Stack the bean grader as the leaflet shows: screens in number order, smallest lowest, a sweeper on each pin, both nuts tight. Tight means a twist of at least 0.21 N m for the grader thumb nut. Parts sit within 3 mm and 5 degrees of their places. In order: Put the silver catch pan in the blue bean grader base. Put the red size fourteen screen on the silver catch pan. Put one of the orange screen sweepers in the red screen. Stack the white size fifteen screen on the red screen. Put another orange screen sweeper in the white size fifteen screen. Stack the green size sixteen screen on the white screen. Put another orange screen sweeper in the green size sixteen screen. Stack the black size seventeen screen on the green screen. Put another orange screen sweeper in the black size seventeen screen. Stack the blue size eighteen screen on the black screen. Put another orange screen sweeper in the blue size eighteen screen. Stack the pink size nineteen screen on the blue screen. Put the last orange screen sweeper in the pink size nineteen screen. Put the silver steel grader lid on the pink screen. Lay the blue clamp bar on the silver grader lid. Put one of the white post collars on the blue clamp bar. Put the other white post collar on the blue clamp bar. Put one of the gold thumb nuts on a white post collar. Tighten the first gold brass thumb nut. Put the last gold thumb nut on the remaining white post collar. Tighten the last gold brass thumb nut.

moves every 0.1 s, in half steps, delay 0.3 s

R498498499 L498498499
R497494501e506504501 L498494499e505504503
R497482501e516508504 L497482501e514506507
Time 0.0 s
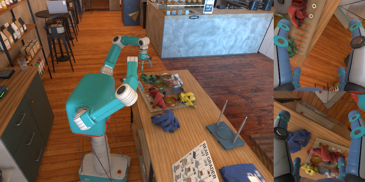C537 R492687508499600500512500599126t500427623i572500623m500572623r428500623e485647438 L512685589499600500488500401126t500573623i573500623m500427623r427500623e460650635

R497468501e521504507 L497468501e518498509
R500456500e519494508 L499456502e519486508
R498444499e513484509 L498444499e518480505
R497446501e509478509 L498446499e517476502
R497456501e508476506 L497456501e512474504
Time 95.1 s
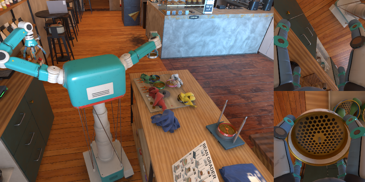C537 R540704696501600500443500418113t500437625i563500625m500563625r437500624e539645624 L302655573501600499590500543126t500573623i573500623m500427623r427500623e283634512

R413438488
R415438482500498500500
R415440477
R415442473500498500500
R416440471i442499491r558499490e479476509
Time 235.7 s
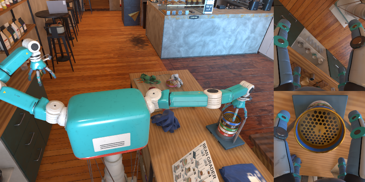C537 R667711474500600500455500411126t500427623i572500623m500573623r427500623e603654442 L352655488500600499598500522126t500573623i573500623m500427623r427500623e320634432

R489432508t500512500r512500500
R477426517499502502500t500510500i490500499m500490499r511500499e494480494
R455462537499510502500t500506500i490500499m500490499r511500499
R436506552500518500500t500505500i489500500m500489500r511500500
R426526563500520500500t500504500i488500500m500488500r513500500
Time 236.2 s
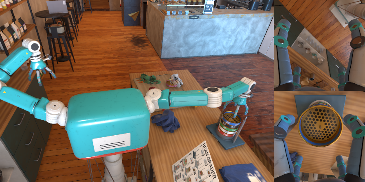C537 R666703475500600500455500411111t500438623i562500624m500563624r438500624e602650442 L352655488500600499598500522126t500573623i573500623m500427623r427500623e320634432

R422530565500518500500t500505500i488500500m500488500r513500500
R422530567500518500500t500500501i488500500m500489500r512500500e501506498
R422530567502518501500t500494500i488500500m500488500r512500500e504506509
R422530567502518501500i488500500m500488500r512500500e504502518
R422532567499518502500t500495499i488500500m500488500r512500500e504498527
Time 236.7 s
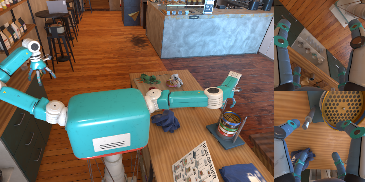C537 R649703490500600500443500418086t500447623i546500623m500547623r455500623e601648437 L352655488500600499598500522126t500573623i573500623m500427623r427500623e320634432

R422530567499518502500i488500500m500487500r512500500e505496537
R422530567500518500500t500511500i495500499m500495499r505500499e504492540
R422530567500518500500t500526498i481500492m500481492r518500492e503494549
R422530567502518501500t500511500i496500500m500496500r503500500
R422530567502518501500t500510500
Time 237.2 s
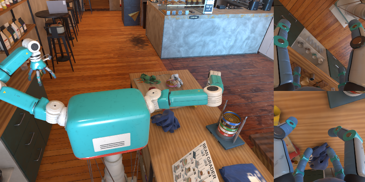C537 R628712509500600499430499429076t500441623i529500623m500530624r472500623e602649443 L352654488500600499598500522126t500573623i573500623m500427623r427500623e320634432

R421530564500518500500t500512500
R416528560500518500500t500512500
R413528553500518500500t500512500
R409526547500518500500t500507498i489500496m500489496r511500496
R405524543502518501500t500519491i472500484m500472484r527500484
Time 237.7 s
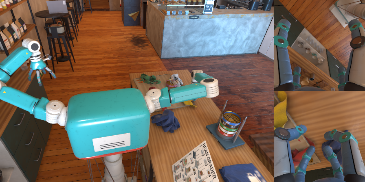C537 R606721528500600500419500441046t500463623i522500623m500522623r478500623e602646459 L352655488500600499598500522126t500573623i573500623m500427623r427500623e320634432

R402522539502518501500t500503500i501500500m500501500r499500500
R403522537500516500500t500508498i495500497m500494497r505500497
R403522537500516500500t500494504i516500507m500515506r484500507e467498575
R402524536500518500500t500496503e459496578
R403522537500518500500m500511504
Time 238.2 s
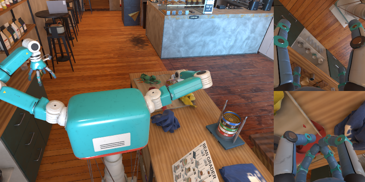C537 R580729542500600500410500456012t500483619i507500616m500508617r492500616e598645478 L352655488500600499598500522126t500573623i573500623m500427623r427500623e320634432

R403522537502518501500
R401520538502520501500
R402520539500520500500
R404514544500518500500
R408508551500518500500
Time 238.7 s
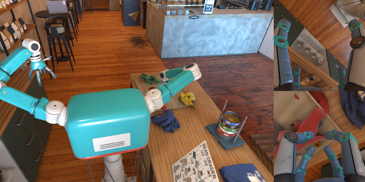C537 R553736552500600500404500471032t500477623i522500623m500522623r477500623e586645500 L352655488500600499598500522126t500573623i573500623m500427623r427500623e320634432

R409500556502518501500
R412496560502516501500
R413492562500516500500e411514548
R414492563500516500500
R414490563502516501500
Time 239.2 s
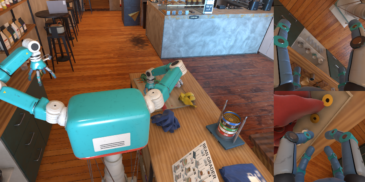C537 R527740566500600500401500489032t500477623i523500623m500523623r477500623e567649518 L352655488500600499598500522126t500573623i573500623m500427623r427500623e320634432

R422490558502516501500
R440492545500512500500
R459494530500508500500
R481496515
R495496502503502499500
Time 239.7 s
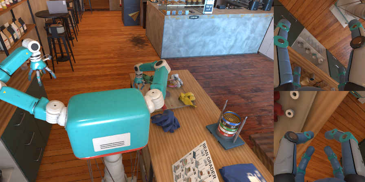C537 R503738584499600500400499505032t500477623i523500623m500523623r477500623e542656530 L352655488500600499598500522126t500573623i573500623m500427623r427500623e320634432

hold
hold
hold
hold
R503496499
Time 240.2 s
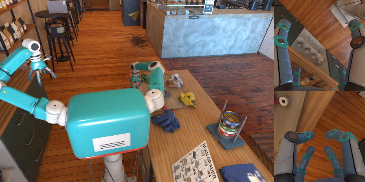C537 R498738588500600500400500509032t500477623i523500623m500523623r477500623e534659531 L352655488500600499598500522126t500573623i573500623m500427623r427500623e320634432

R503496499
hold
hold
B503500501
B512500502
B525500505
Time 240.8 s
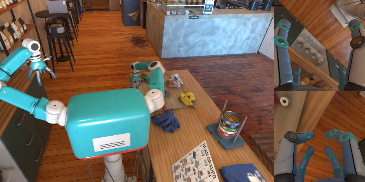C537 R498738588500600500400500509032t500477623i523500623m500523623r477500623e535659531 L352655488500600499598500522126t500573623i573500623m500427623r427500623e320634432

R499502506 B537500509
B547501513
B555501514
B559501512
B560502511
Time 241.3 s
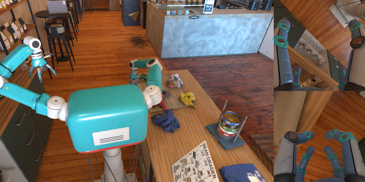C537 R493738601500600500400500507032t500477623i523500623m500523623r477500623e532659542 L348654499500600499597500523126t500573623i573500623m500427623r427500623e318634441

B559502510
B554503505
B545503502
B534503498
B522503494
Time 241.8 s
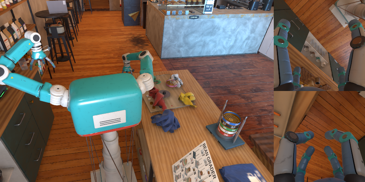C537 R476738635500600500400500502032t500477623i523500623m500523623r477500623e518659577 L337655524501600499596500529126t500573623i573500623m500427623r427500623e310634463

hold
hold
hold
hold
hold
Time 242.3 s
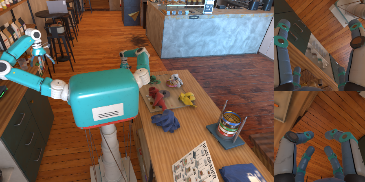C537 R471738647500600500400500501032t500477623i523500623m500523623r477500623e512658593 L333655536501600499596500530126t500573623i573500623m500427623r427500623e306634476

hold
hold
hold
hold
hold
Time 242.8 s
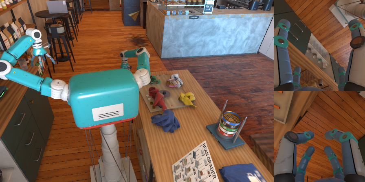C537 R471738647500600500400500501032t500477623i523500623m500523623r477500623e512659592 L333655536501600499596500529126t500573623i573500623m500427623r427500623e306634477

R518500509500506500500 B500500500
R539504521500514500500
R564508534500524500500
R581512543500532500500
R586516539500534500500
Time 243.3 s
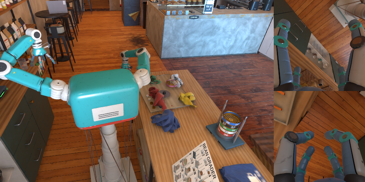C537 R474738648500600500400500504032t500477623i523500623m500523623r477500623e513659592 L333655535501600499596500529126t500573623i573500623m500427623r427500623e306634477

R584520529500532500500
R590522509500532500500
R592524492500532500500
R574518485500526500500
R547512484500518500500
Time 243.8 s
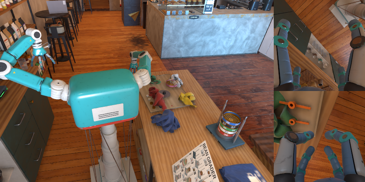C537 R496743657500600500406500533032t500477623i523500623m500523623r477500623e517666592 L333655535501600499596500529126t500573623i573500623m500427623r427500623e306634477

R521502491
R506498494500502500500
hold
hold
R500496500
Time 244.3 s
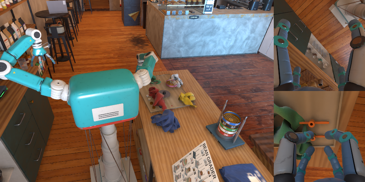C537 R510747654500600500413500549032t500477623i523500623m500523623r477500623e529666590 L333655535501600499596500529126t500573623i573500623m500427623r427500623e306634477

hold
R504504497
R513514493
R521526491
R527542487
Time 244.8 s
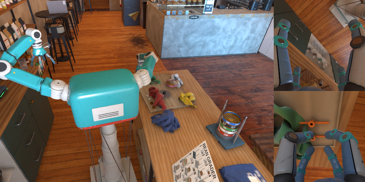C537 R510748654500600500413500549032t500477623i523500623m500523623r477500623e529666590 L333655535501600499596500529126t500573623i573500623m500427623r427500623e306634477

R524550488503498499500
R515546492
R504536497500500500500
R498526499
R498514499
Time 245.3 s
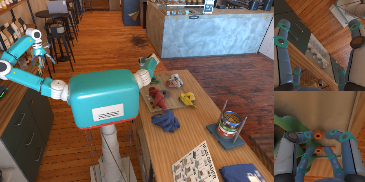C537 R516758652500600501412500548032t500477623i523500623m500523623r477500623e532671589 L333655535501600499596500529126t500573623i573500623m500427623r427500623e306634477

hold
R501498498
hold
hold
Rt500506500i492500500m500492500r508500500
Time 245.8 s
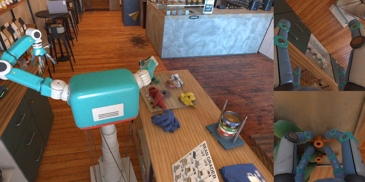C537 R516764652500600500413500549032t500477623i523500623m500523623r477500623e530676589 L333655535500600499596500529126t500573623i573500623m500427623r427500623e306634477

Ri490500500m500490500r511500500
Rt500506500i495500500m500495500r507500500
Rt500506500i495500500m500495500r505500500
Rt500505498i493500497m500494497r506500497
Rt500513493i480500489m500480490r519500490
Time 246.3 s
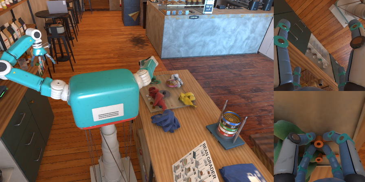C537 R516764652500600500413500549021t500482623i517500624m500516623r484500623e530676589 L333655535501600499596500529126t500573623i573500623m500427623r427500623e306634477

Rt500504498i495500498m500496498r505500498
Rt500510495i487500493m500488494r513500493
Rt500516491i477500486m500479487r522500486
Rt500518489i474500483m500476484r525500483
R501488498t500517490i475500484m500477485r523500485
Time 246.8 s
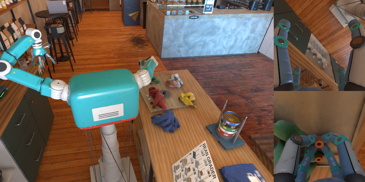C537 R516764652500600500413500549013t500486623i513500623m500513622r487500622e530676589 L333655535501600499596500529126t500573623i573500623m500427623r427500623e306634477

R501470498i476500484m500479486r521500486
R492450498t500516491i477500486m500480488r521500487
R475434500t500515491i478500486m500481488r520500487
R456438502500492500500i479500487r519500488
R444460504500478500500t500514492m500482489
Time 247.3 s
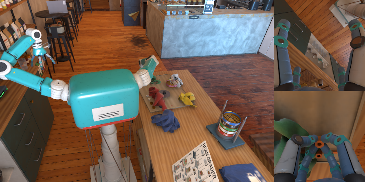C537 R516760652500600500413500549010t500487622i513500622m500511622r489500622e531674589 L333655535501600499596500529126t500573623i573500623m500427623r427500623e306634477

R429478506500468500500r518499489
R415482507500466500500i480499488
R406480507500468500500
R409482506500468500500
R419482500500470500500
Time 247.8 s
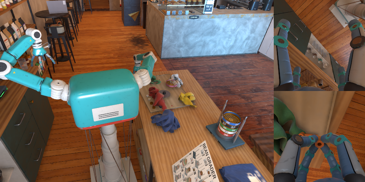C537 R501749654500600500405500532011t500487622i513500622m500512622r488500622e526667591 L333655535500600499596500529126t500573623i573500623m500427623r427500623e306634477

R428482491500472500500
R440484484502478501500t500513493i480499488m500483490r517499490
R458488480502486501500
R477490483500492500500
R491494491i481499488r517499490
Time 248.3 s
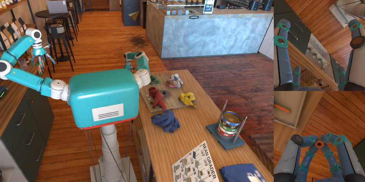C537 R478744654500600500400500504011t500487622i513500622m500512622r488500622e510668592 L333655535500600499596500529126t500573623i573500623m500427623r427500623e306634477

Ri481499489m500484491r517499491
Ri482499489r517499491
Ri482499489r517499490
Rt500512494i483499490m500485491r516499491 B497500499
Rt500511494i483499491r516499491 B487500497
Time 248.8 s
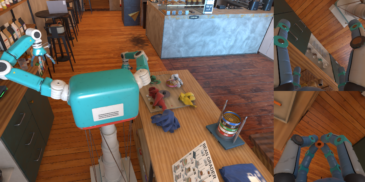C537 R473743651500600500400500499011t500487623i513500622m500512622r488500622e508666592 L333655535501600499596500529126t500573623i573500623m500427623r427500623e306634477

Ri484499491m500486492r515499491 B474500494
Ri485499491r514499492 B461500492
Rt500510495i485499492m500487493r514499493 B451500490
Ri485499492r513499493 B445499487
Ri486499492m500488493r513499493 B441499485
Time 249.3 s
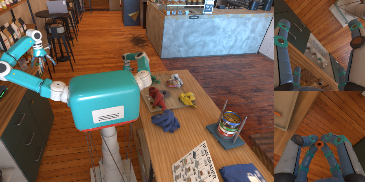C537 R477744644500600500400500501011t500487623i513500622m500512622r488500622e511666586 L336655530501600499596500528126t500573623i573500623m500427623r427500623e307634473

Ri486499493r513499493 B441500482
Rt500509495i487499493m500489494r512499493 B445499482
Ri487499493r512499493 B453498485
Ri487499493r512499493 B463498485
Ri487499493r512499493 B475498485
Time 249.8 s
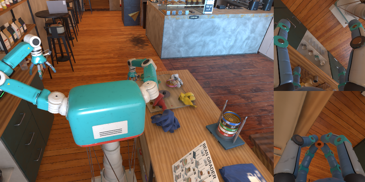C537 R492743612500600500400500505011t500487623i513500623m500512622r488500622e523666554 L346654503500600499597500524126t500573623i573500623m500427623r427500623e315634449

Rt500510495i486499492m500488494r513499493
Rt500510494i485498491m500487493r514498492
Ri485498491r514498492
Ri485498492r514498492
Rt500511494i484498491m500485492r516498491
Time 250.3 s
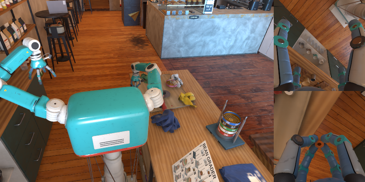C537 R499743597500600500400500507011t500487623i513500622m500512622r488500622e530666536 L351654492500600500598500522126t500573623i573500623m500427623r427500623e319634437

Rt500513493i482499489m500483490r518499490
Ri481499489r518499489
Ri481498489r518498489
Ri481498489r518498489
Ri482498489r518498490
